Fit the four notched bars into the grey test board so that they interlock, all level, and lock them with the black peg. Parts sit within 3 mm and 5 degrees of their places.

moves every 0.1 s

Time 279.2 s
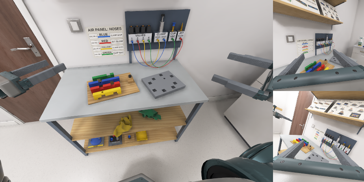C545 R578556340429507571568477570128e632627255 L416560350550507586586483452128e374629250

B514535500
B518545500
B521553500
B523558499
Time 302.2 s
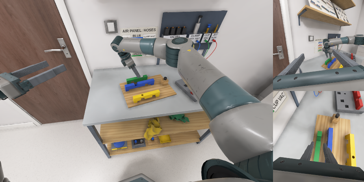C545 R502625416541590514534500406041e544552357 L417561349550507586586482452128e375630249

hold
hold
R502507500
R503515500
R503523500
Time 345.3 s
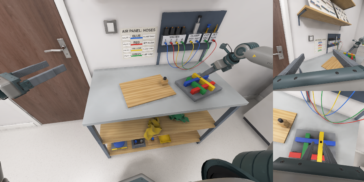C545 R617617409481588544592500539039e653551297 L416561349550507586586482452128e374629249

R443476502499510499500
R436487502499511499500
R432494502499511500500e480487534
R432497501498512500500
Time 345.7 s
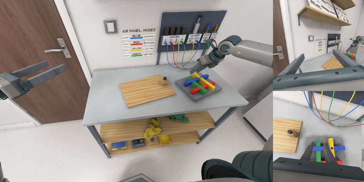C545 R597613410488589545596500527041e649548304 L416561349550507586586482452128e374629249

R432498501498512500500
R432498501498512500503
R431500501499512500500
R432500501499511500500e460488546
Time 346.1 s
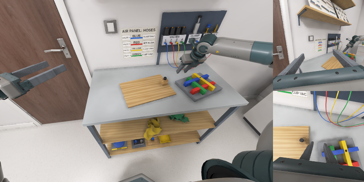C545 R577613410493590544599500515044e639544318 L416561349550507586586482452128e374629249

R436502501499511500500e458488544
R442506501499509500500e460490539
R454511500499507500500
R466514500
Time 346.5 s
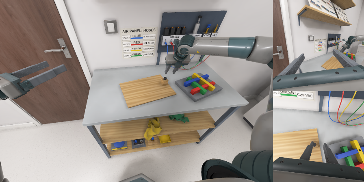C545 R556616411499590543600500503044e627541331 L416562349550507586586482452128e375630249

R480513499
R489510499
R496507499
R498504499
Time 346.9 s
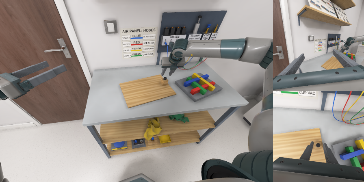C545 R552620411499590543600500503044e622542335 L416562349550507586586482452128e375630249

hold
hold
R500500499
hold
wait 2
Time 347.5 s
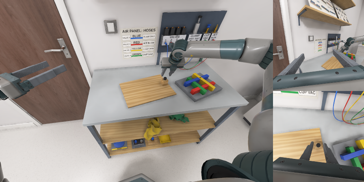C545 R552620411499590543600500503044e622542335 L416562349550507586586482452128e375630248

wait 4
R501504500501501500500
R501510502
R501516502
R500519501
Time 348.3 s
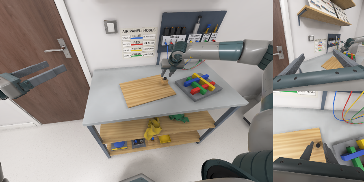C545 R553623412499590544600500502044e622544335 L416562349550507586586482452128e375630249

R500517500
R499514499
R500509499
hold
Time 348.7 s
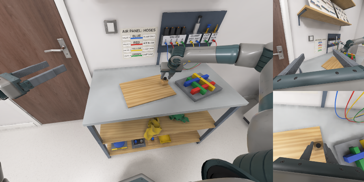C545 R553629412499590544600500502044e621546336 L416562349550507586586482452128e375630248

hold
hold
R500499498500500500460
R500499498500500500460
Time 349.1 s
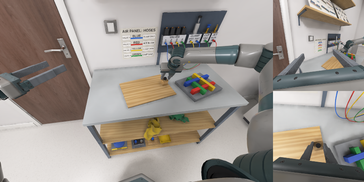C545 R553629412499590544600500502027e621546336 L416562349550507586586482452128e375630249

R500499499500500500473
R500499499
R500498499
R500492499e498493501
R500483499e499491500
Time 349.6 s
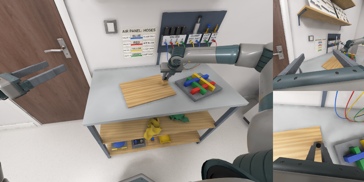C545 R553629412499590544600500502020e622546336 L416562349550507586586482452128e375630248

R500471499e501487498
R500463499e502486497
R499460499e500484498
R499462499
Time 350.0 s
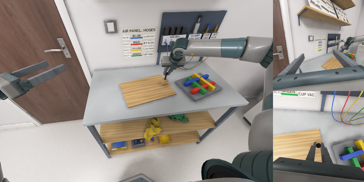C545 R553617412499590544600500502020e622541334 L416561349550507586586482452128e374629249

R499473499
R500485499
hold
hold
hold
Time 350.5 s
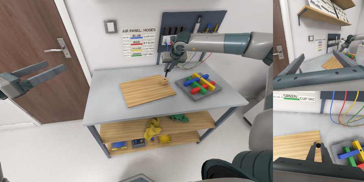C545 R553612412499590544600500502020e623539334 L416561349550507586586482452128e374629249

R511492500501501500500
R524486500501503500500
R543486502500506500500
R557490502500510500500
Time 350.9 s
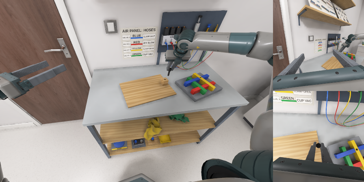C545 R559609412500590544600500499020e626538331 L416561349550507586586482452128e375629249

R567496503500512500500e526506476
R571498503500513500500e526504474
R573499504500514500500
R572498503500514500500
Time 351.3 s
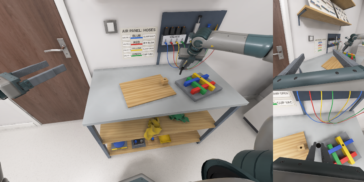C545 R578608414505590544599501487020e635540322 L416561349550507586586482452128e374629249

R572499503500514499500
R572499503500514499500
R569500503500513499500
R563502502501511500500
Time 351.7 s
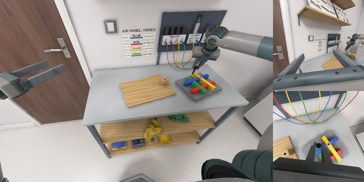C545 R605608415513590542595501470020e642543315 L416561349550507586586482452128e374629249

R550507502501508500500
R537511501e506504492
R522511500e502502498
R510510499
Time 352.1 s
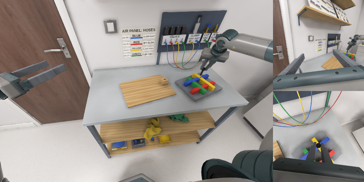C545 R619612416515590541593501463020e644545311 L416561349550507586586482452128e374629249

R503507499
R500504499
R499502499
hold
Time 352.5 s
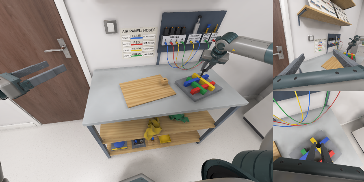C545 R620614416516590541593501463020e645546311 L416561349550507586586482452128e374630249

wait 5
R499498499
hold
hold
R499499498
R499500498500500499500
R499502497
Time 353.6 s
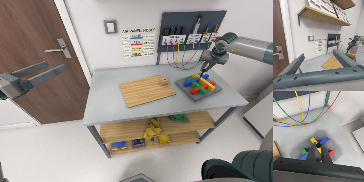C545 R620615416516590541593501463020e645546311 L416561349550507586586482452128e374630249

R499504498
R499505498
R500506499
R500506499
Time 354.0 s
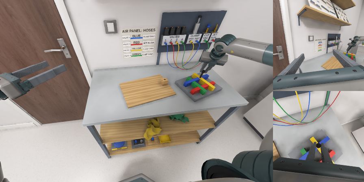C545 R620617416516590541593500463020e644546311 L416561349550507586586482452128e374630249

R500506499
R500506499
R499506499
R499506498
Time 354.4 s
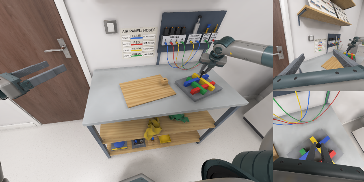C545 R620619416516590541593500463020e644547311 L416561349550507586586482452128e374630249

R499506498
R499506498
R500506499
R499506499
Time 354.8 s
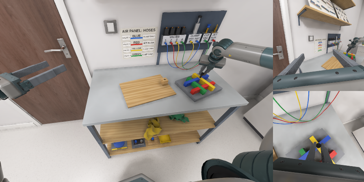C545 R620621416516590541593500463020e644548311 L416561349550507586586482452128e374630249

R499506499
R499506499
R499506499
R500505498
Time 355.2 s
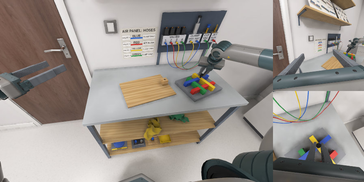C545 R620624416516590541593500463020e644548312 L416561349550507586586482452128e374630249

R500505498
R500506498
R499506499
R499506499
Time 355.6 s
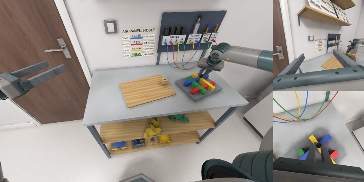C545 R620627416516590541593500463020e644549312 L416561349550507586586482452128e374630249

R499504499
hold
hold
R499499498499500501518
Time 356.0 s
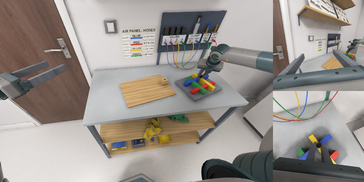C545 R620628416516590541593500463020e644549312 L416561349550507586586482452128e374630249

hold
R499499499
hold
R499498499
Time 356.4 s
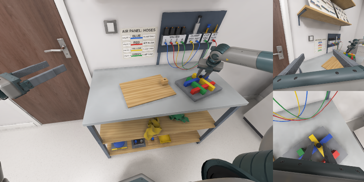C545 R620628416516590540593500463038e644549312 L416561349550507586586482452128e374630249

R499489499
R500477498501500499517
R500462494
R501452486500500500525e507489488
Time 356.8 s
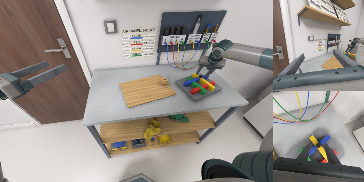C545 R620623415516590541593500463055e644548311 L416561349550507586586482452128e374630249

R502450475
R502452464500500500518
R503459458
R503466456
